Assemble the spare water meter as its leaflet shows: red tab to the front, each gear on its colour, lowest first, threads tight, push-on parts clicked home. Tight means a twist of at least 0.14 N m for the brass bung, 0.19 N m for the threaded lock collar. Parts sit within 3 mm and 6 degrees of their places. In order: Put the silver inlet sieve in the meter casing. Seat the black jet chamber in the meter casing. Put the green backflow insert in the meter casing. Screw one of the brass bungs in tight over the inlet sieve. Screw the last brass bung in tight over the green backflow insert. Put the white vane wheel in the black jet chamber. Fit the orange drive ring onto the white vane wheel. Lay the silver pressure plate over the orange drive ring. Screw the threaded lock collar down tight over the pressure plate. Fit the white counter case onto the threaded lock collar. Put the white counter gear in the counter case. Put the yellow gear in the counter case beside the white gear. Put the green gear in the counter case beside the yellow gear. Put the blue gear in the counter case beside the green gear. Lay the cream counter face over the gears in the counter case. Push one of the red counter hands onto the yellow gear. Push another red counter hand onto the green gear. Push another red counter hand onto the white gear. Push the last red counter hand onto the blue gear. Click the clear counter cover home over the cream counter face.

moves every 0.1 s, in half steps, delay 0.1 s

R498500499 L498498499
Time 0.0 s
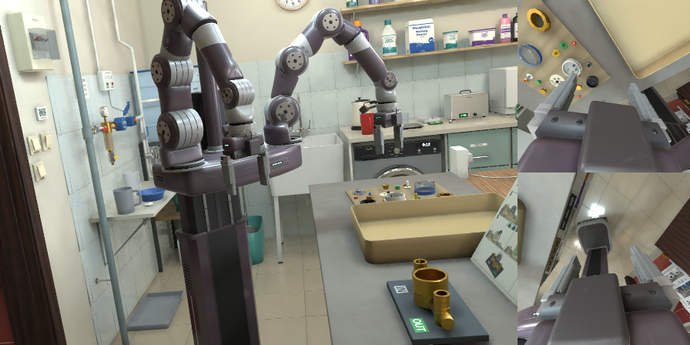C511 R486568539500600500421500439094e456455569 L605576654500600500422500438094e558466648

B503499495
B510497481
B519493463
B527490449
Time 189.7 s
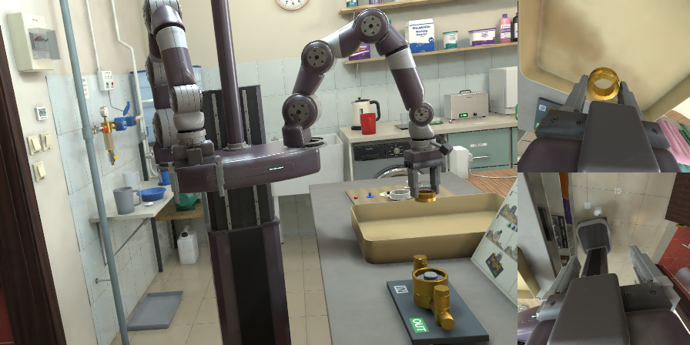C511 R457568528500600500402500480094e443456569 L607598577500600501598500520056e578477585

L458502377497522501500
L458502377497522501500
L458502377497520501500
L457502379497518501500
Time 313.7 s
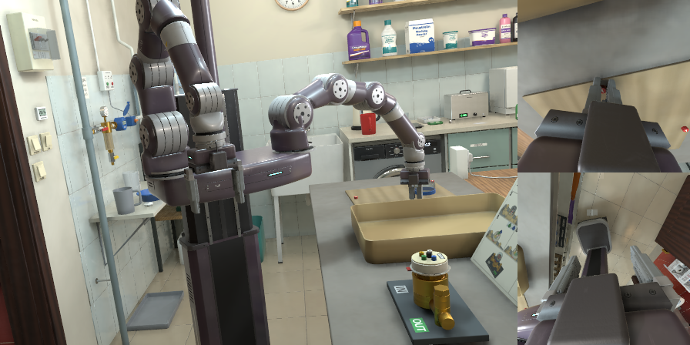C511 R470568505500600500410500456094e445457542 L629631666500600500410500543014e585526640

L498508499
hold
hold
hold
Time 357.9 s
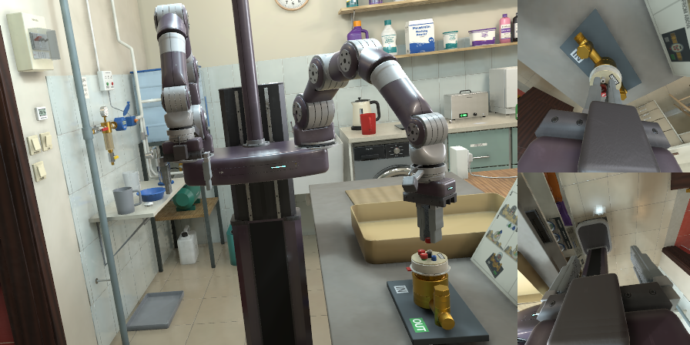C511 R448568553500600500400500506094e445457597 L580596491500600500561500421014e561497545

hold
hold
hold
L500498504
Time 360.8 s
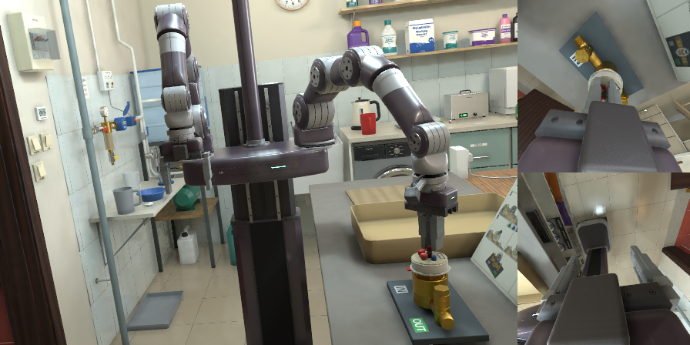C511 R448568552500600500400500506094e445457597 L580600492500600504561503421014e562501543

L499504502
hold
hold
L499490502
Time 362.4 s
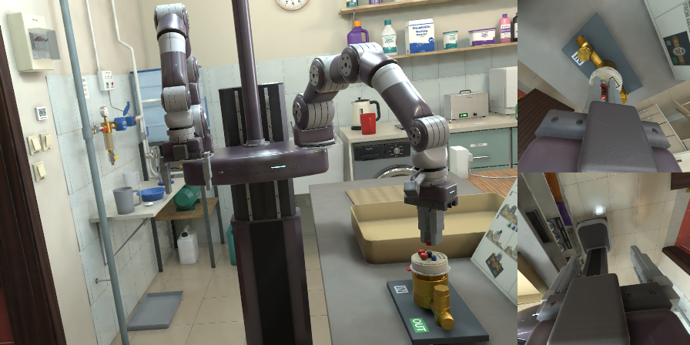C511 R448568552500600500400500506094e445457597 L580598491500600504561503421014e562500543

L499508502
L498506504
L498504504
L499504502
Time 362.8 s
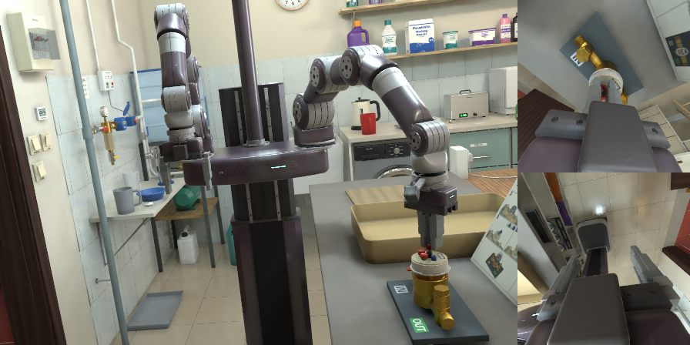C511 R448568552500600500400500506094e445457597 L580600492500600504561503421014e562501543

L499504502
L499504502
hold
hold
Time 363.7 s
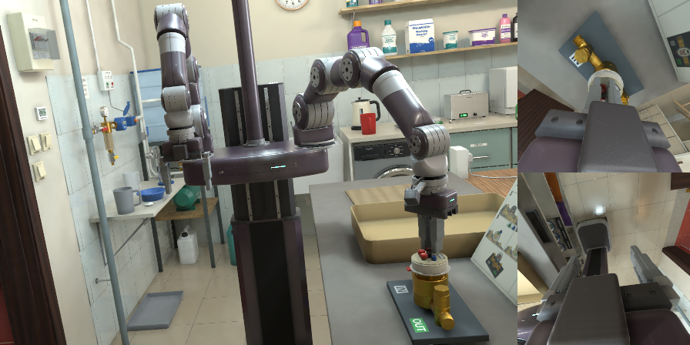C511 R448568553500600500400500506094e445457597 L580601491500600503561502421014e562502542

L499514502
hold
hold
L500506504
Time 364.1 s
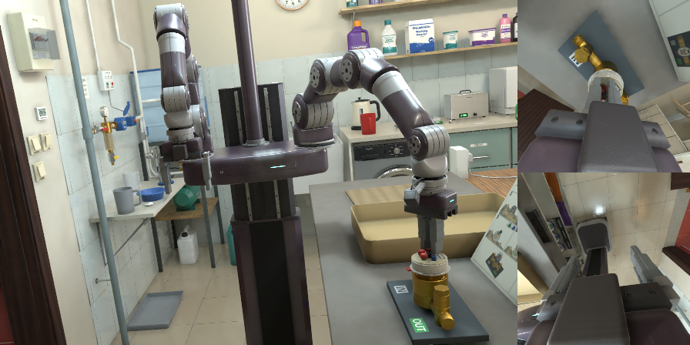C511 R448568553500600500400500506094e445457597 L580602491500600503561502421014e562503542

L500500504500500500510
L501500503500500500506
L499492502
L499472506
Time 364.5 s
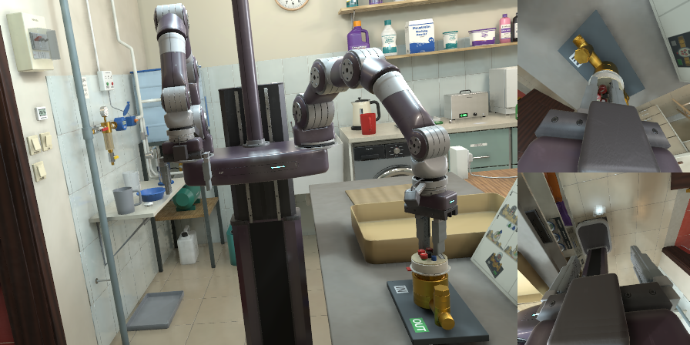C511 R448568552500600500400500506094e445457597 L580602491500600504561503421020e562502543

L501456516501498498500
L510462550501492498500
L523476586500484500507
L530490608500478500500
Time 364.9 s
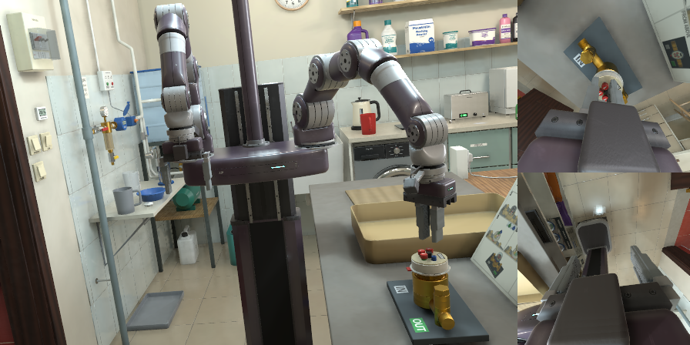C511 R448568552500600500400500506094e445457597 L582595498501600503564502424020e563492549

L532498616500474500500
L530502619500472500500
L530504619500470500500
L534504617500466500500
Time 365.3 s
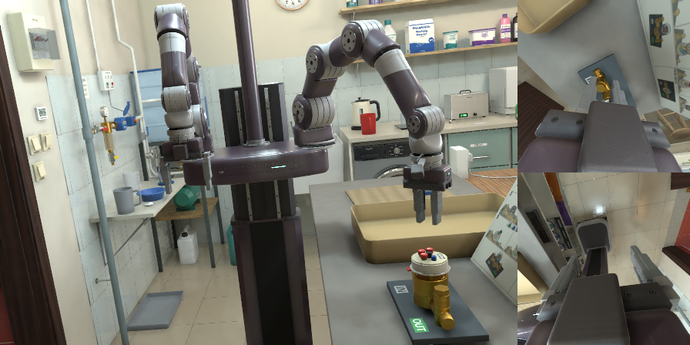C511 R448568552500600500400500506094e445457597 L590595523500600502578501438027e568482562

L539502615501462498500
L544502615501460498500
L547504614500458500500
L553504611500456500500
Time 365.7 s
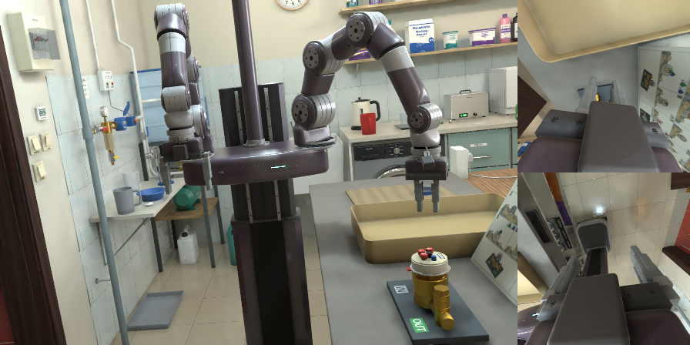C511 R448568552500600500400500506094e445457597 L599596547500600501592500462027e575478575

L559502607501454498500
L563502600501456498500
L560504592501458498500
L552502574503468499500
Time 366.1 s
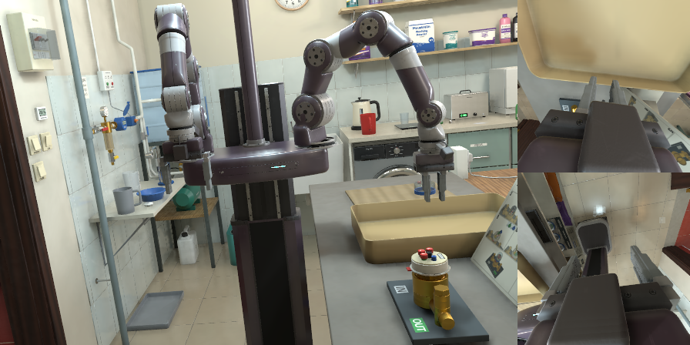C511 R448568553500600500400500506094e445457597 L613596569500600499600500494027e583478588

L539500552503478499500
L520500526
L504500509501496498500
L499498502
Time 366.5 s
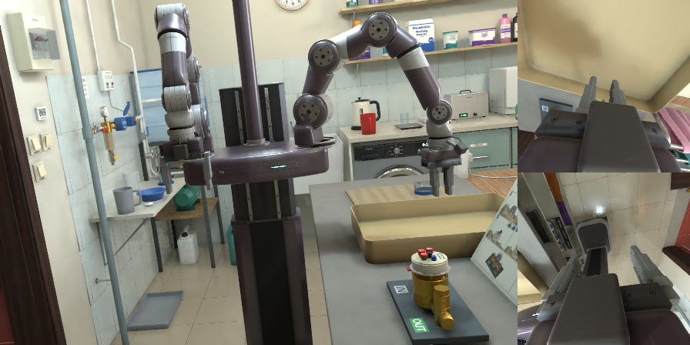C511 R448568553500600500400500506094e445457597 L620597578500600500600500508027e586479592

hold
hold
hold
L498498499
hold
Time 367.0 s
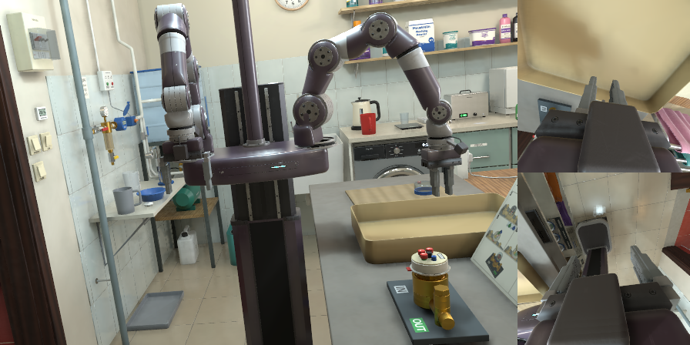C511 R448568553500600500400500506094e445457597 L620597578500600500600500508027e586479591

hold
hold
B497500500
B489500502
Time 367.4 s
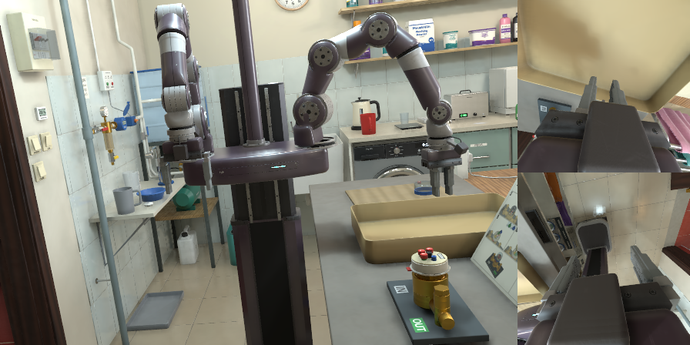C511 R448568553500600500400500506094e445457597 L620597578500600500600500508027e586479592

B477500504
L498498508 B465500506
B454500508
B446500510
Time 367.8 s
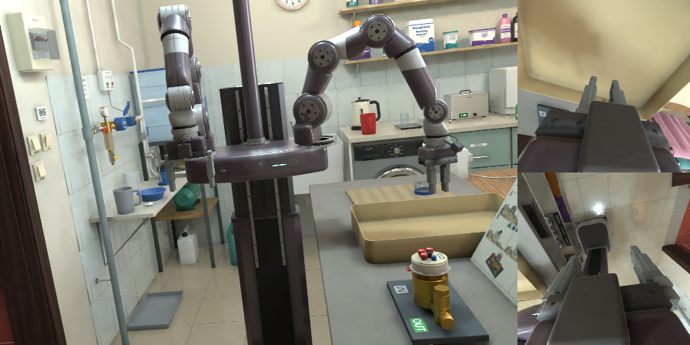C511 R450568566500600500400500504094e446457612 L621597594500600500600500510027e588479608

B440500511
B436499512
B435499512
B437500511
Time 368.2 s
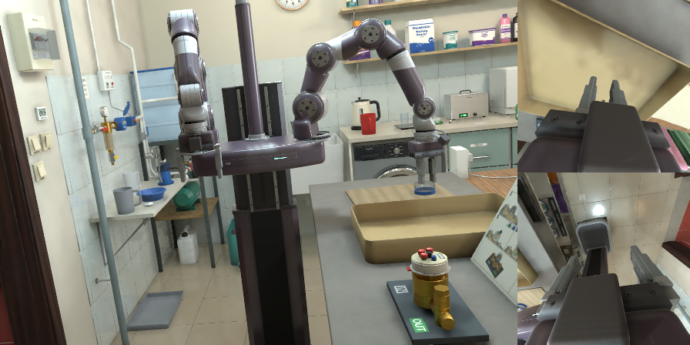C511 R453568592500600500400500501094e448457636 L624597626500600500599500513027e589479638

B441500510
B447500510
B456500508
B466500506
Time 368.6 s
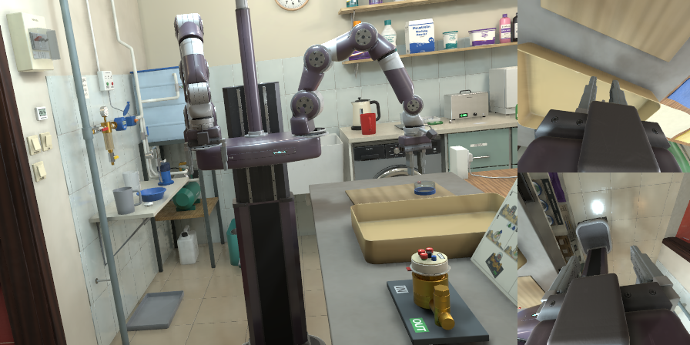C511 R456568615500600499400500498094e449457658 L625597654500600499599500516027e590479664

B478500504
B490500502
hold
hold
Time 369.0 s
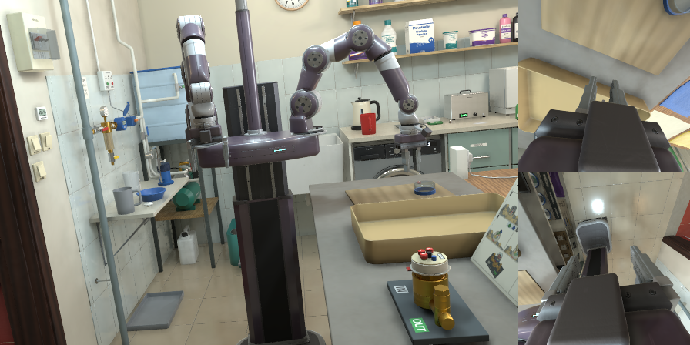C511 R456568620500600500400500497094e449457663 L625597660500600500599500517027e590479670

hold
hold
hold
L506502528500490500500
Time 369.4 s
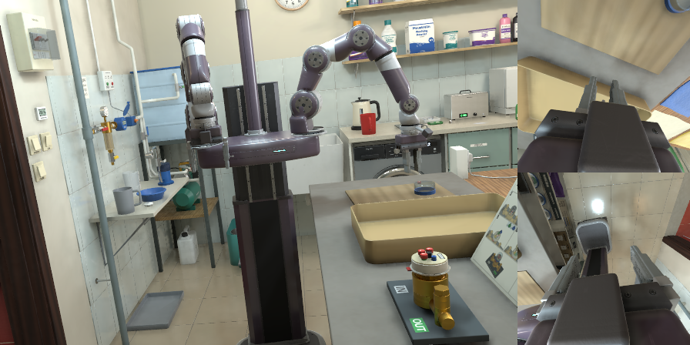C511 R456568620500600500400500497094e449457664 L625597660500600500599500517027e590479670

L517508554500478500500
L528516585500468500500
L535520611500460500500
L540522622501456498500
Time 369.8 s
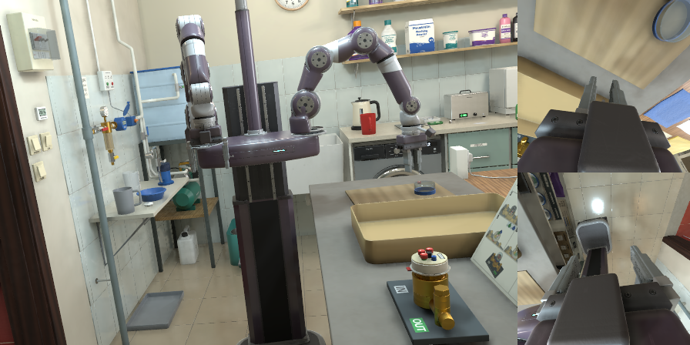C511 R456568619500600500400500497094e449457664 L631600676500600499592501538027e595483681

L540522627501456498500
L538522626503458499500
L538522626503460499500
L541524625503464499500
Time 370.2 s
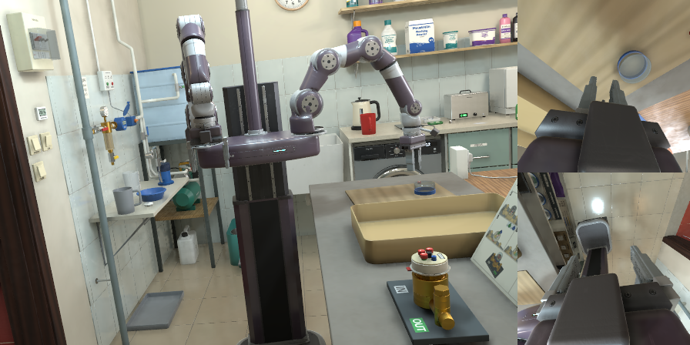C511 R456568620500600500400500497094e449457664 L641606703500600499576501565027e601490697

L541524625503466499500
L541522625503466499500
L540522627503468499500
L539526624503472499500
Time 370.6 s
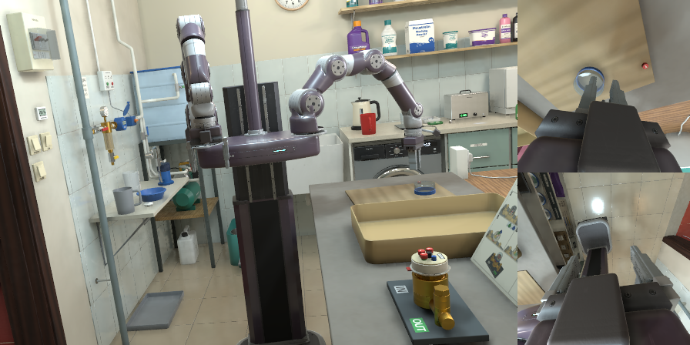C511 R456568620500600500400500497094e449457663 L650611730499600499557501582027e605503713

L538530614501476498500
L528538585501484498500
L515540549504492497500
L505526521504496497500
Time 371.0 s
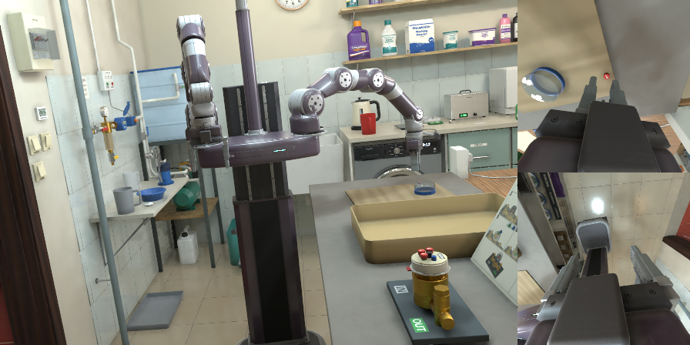C511 R456568620500600500400500497094e449457664 L657619749499600499546502589027e608520723

hold
L500498500
hold
hold
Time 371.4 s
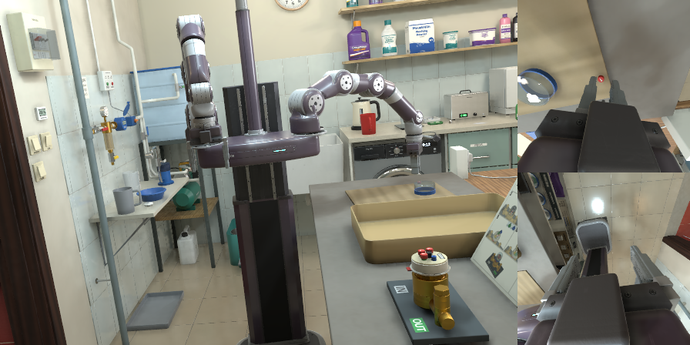C511 R456568620500600500400500497094e449457663 L657621750500600499546500589027e608521723

hold
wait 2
L497496496
hold
hold
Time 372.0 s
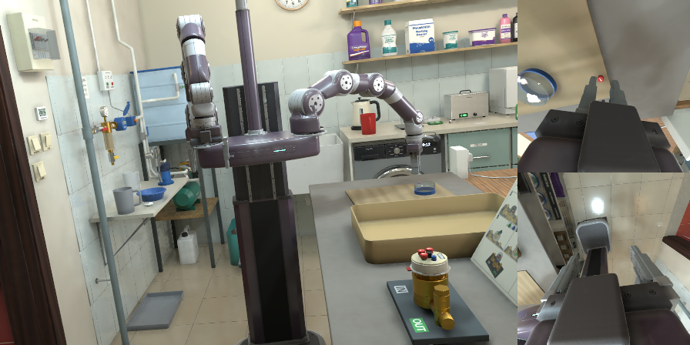C511 R456568620500600500400500497094e449457664 L657621749500600500546500589027e608521723

hold
L498514495
L499530493
L499536493
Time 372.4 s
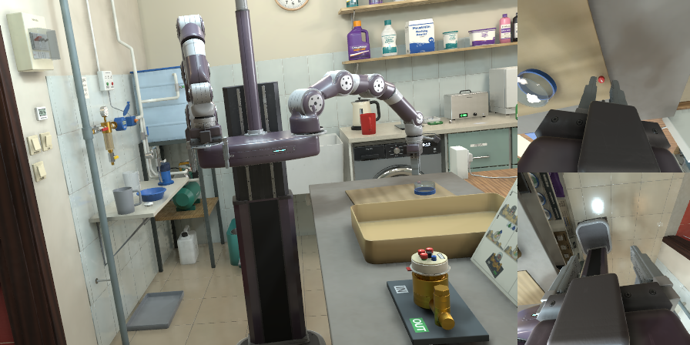C511 R456568620500600500400500497094e449457664 L657624749500600500546500589027e608524723

L499536493500498500500
L500528496
L499518497
L499508497
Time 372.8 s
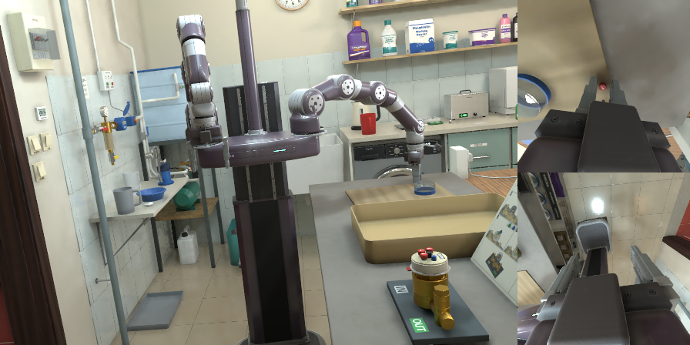C511 R456568620500600500400500497094e449457664 L657631748500600499545501589027e609530723

L498502499
L498500499
hold
hold
L496498498500500500480
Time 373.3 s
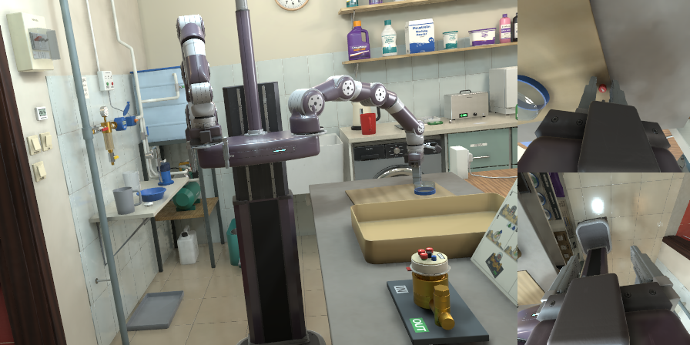C511 R456568620500600500400500497094e449457664 L657631748500600499545500589027e609530722

hold
hold
hold
hold
L498502499
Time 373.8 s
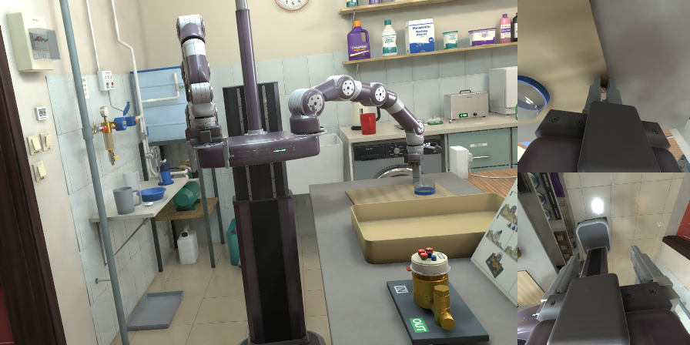C511 R456568620500600500400500497094e449457664 L657631748500600499545501589014e609530723

L498508499
hold
hold
hold
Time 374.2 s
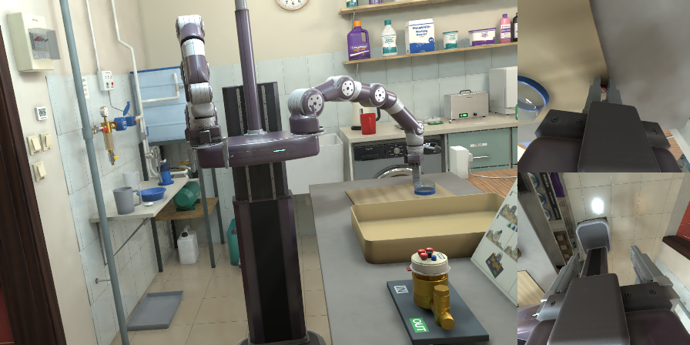C511 R456568620500600500400500497094e449457663 L657632748500600499545500589014e609531723

L499478497
L497450494502504501500
L487422468500516500500
L471412438500528500500
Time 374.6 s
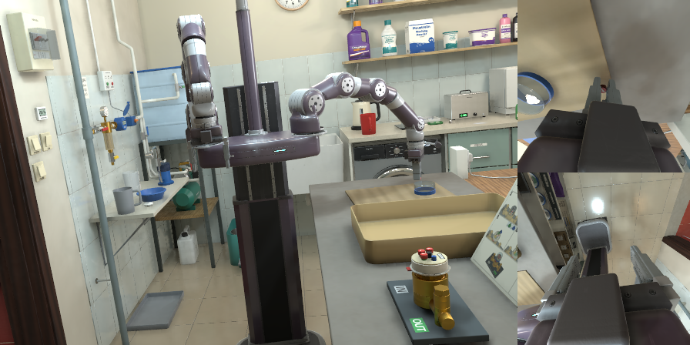C511 R456568620500600500400500497094e449457664 L657623746501600500550500587014e608520721

L461428405499542502500
L453456383498552504500
L451470373499558502500
L451474373499562502500
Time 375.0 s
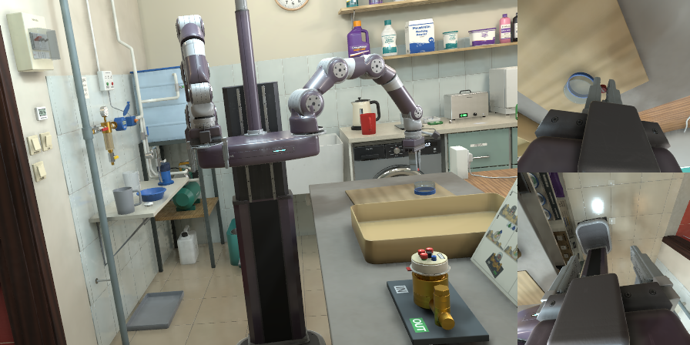C511 R456568620500600500400500497094e449457664 L648612723501600501577499564014e605500708

L452474376499564502500
L450472375498564504500
L450470375496568503500
L450472375497570501500
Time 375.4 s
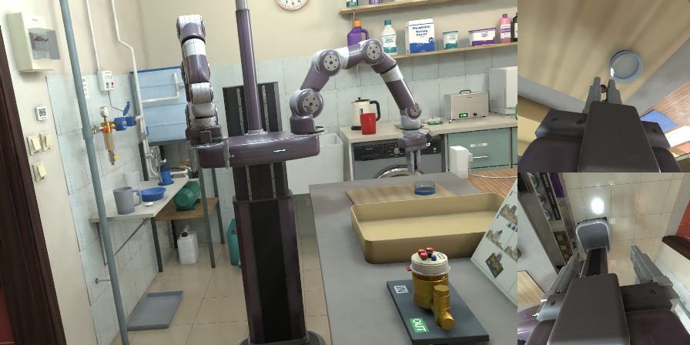C511 R456568620500600500400500497094e449457664 L637606697501600501598499520014e600489692

L450472375499572502500
L450472375499574502500
L451474378496574503500
L454474384496570503500
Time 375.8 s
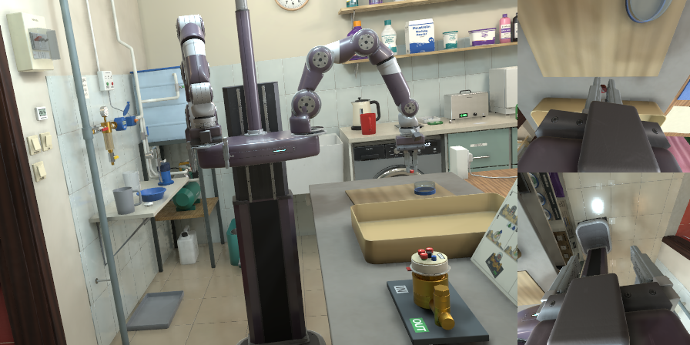C511 R456568620500600500400500497094e449457664 L627600670501600501594500466014e593481676

L461478405497552501500
L471484431497534501500
L483490464
L495494488
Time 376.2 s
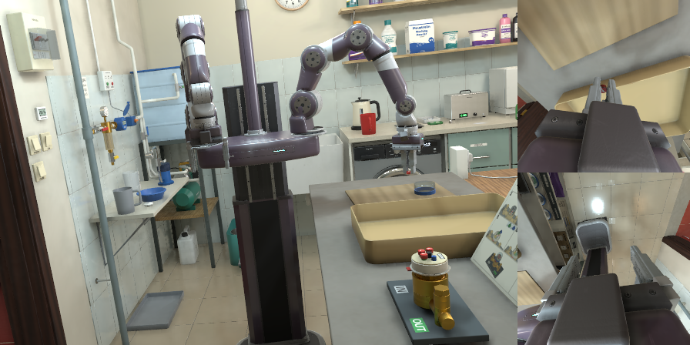C511 R456568619500600500400500497094e449457664 L621597655500600500581500442014e588478667

hold
L499498502500502500500
L497498501
hold
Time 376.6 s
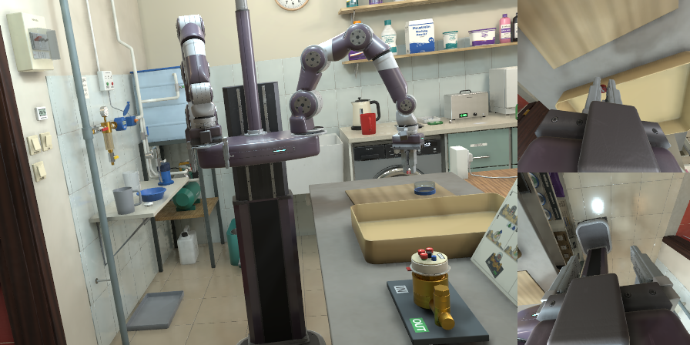C511 R456568620500600500400500497094e449457664 L621597655500600500581500441014e588478667

hold
hold
L498500504
hold
hold
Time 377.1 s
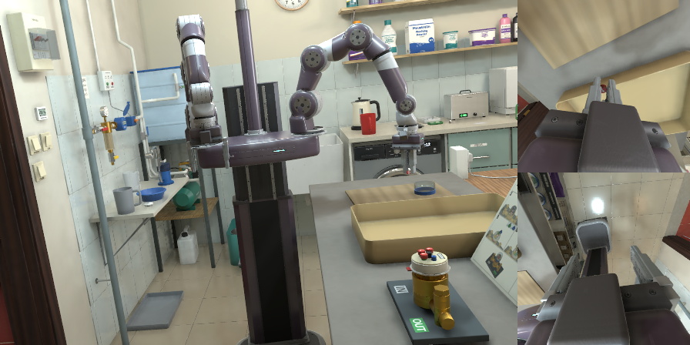C511 R456568620500600500400500497094e449457664 L621597655500600500581500441014e588479667

hold
B502500500
B510499500
B521498500
B531497500
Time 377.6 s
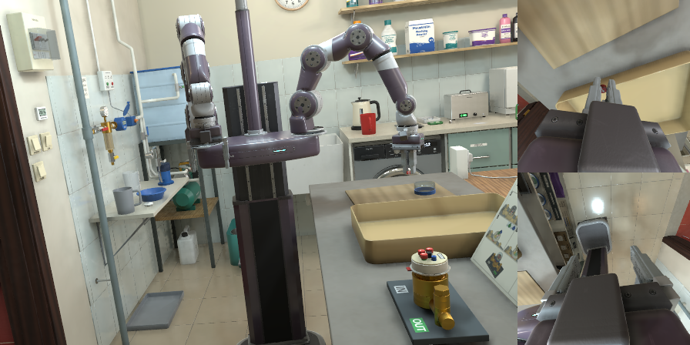C511 R456568618500600499400500497094e448457659 L621597653500600499581500441014e588479663

B541496500
B549495500
B556495500
B561495499
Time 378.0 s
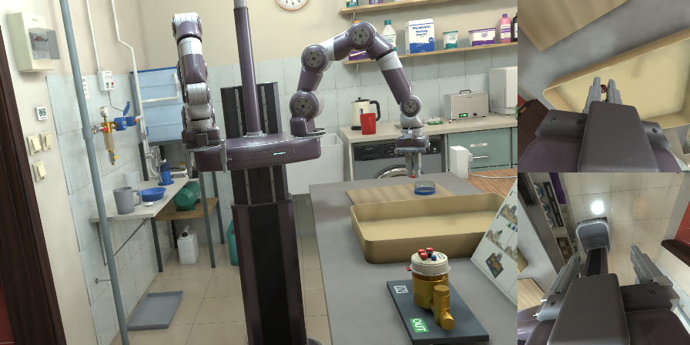C511 R454568598500600500400500497094e447457638 L620597633500600500581500441014e586479642

B564494499
L498498499 B565494500
B564494500
B561494500
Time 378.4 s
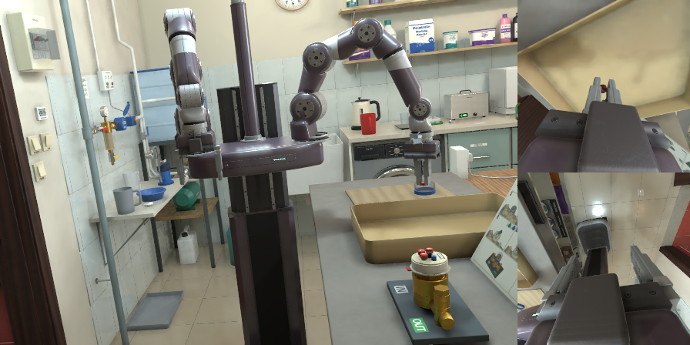C511 R453568570500600500400500497094e445457611 L618597605500600500581500441014e585478614

B556495500
B550496500
B543496499
B534497499
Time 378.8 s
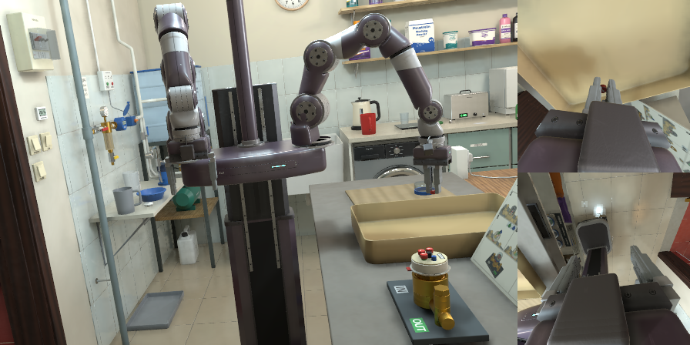C511 R451568546500600500400500497094e444457589 L616597581500600500581500441014e583478592

B524498500
B513499500
hold
hold
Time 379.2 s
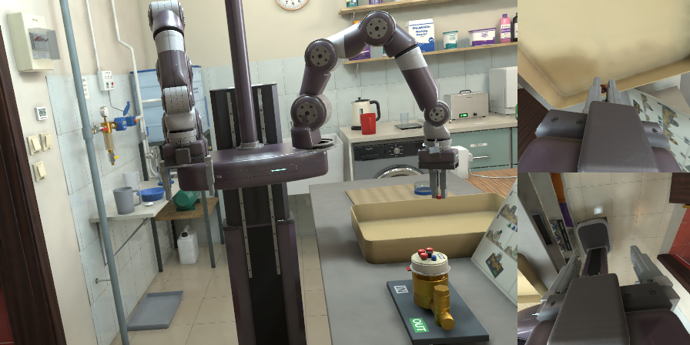C511 R451568537500600500400500498094e444457582 L616597572500600500581500441014e583478585

hold
hold
hold
hold
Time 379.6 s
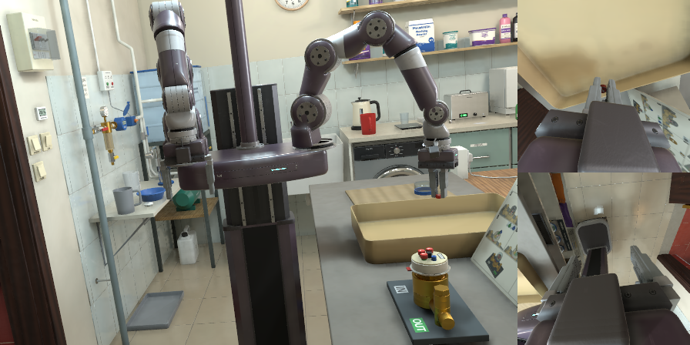C511 R451568538500600500400500498094e444457582 L616597573500600500581500441014e583479585

hold
hold
L481496481500518500500
L460496455500540500500
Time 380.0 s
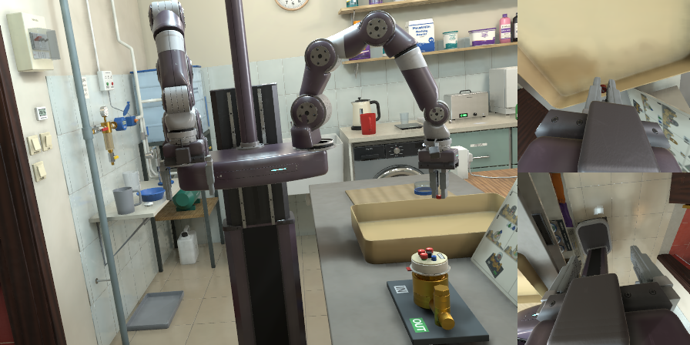C511 R451568538500600500400500498094e444457582 L616597572500600500580500440014e582478584

L444494426500560500500
L434492402498572499500
L433490386497578501500
L437492382499580502500
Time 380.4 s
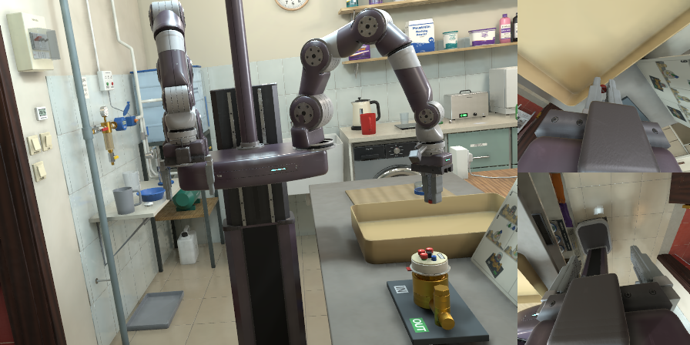C511 R451568538500600500400500498094e444457582 L603596555501600501544500410014e574477573

L446492378499578502500
L455492375496574503500
L461490371496570503500
L464490371497566501500
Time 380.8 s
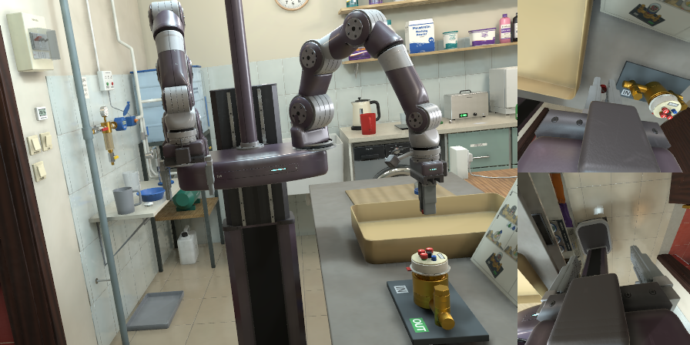C511 R451568538500600500400500497094e444457582 L592594528500600501489501401014e567480559

L464490369497564501500
L464492369497560501500
L467492372497556501500
L469496378497550501500
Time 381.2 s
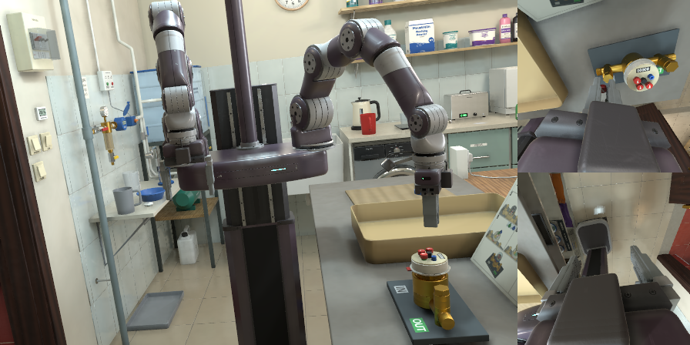C511 R451568538500600500400500498094e444457582 L584593500500600501446501416014e562489545

L475512408497536501500
L483524442497518501500
L492516471497508501500
hold
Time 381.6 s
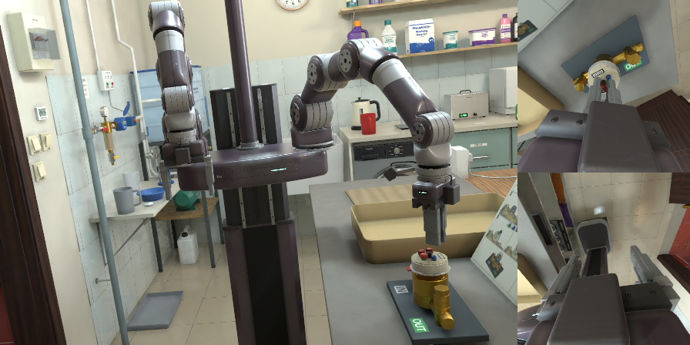C511 R451568537500600500400500498094e444457582 L580596482500600501429500430014e560499537

L499498502498500499500
hold
hold
hold
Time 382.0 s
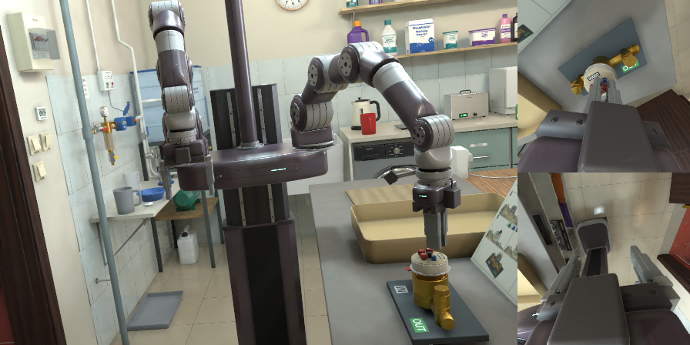C511 R451568538500600500400500498094e444457582 L580596482500600500428500431014e560499537

L498504499
L496508498
L496510498
L498510499
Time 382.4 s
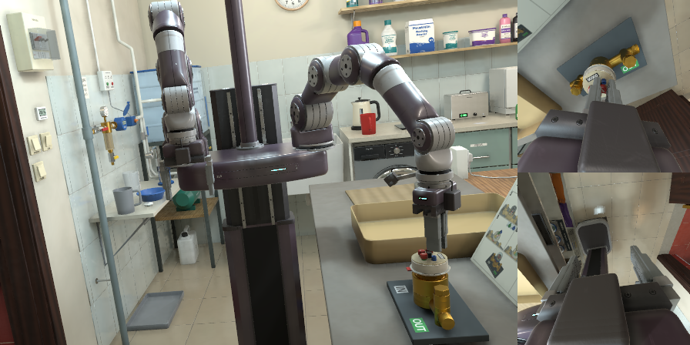C511 R451568538500600500400500498094e444457582 L579598481500600500428500430014e560501536

L498510499
L499508502
L499506502
L499504502
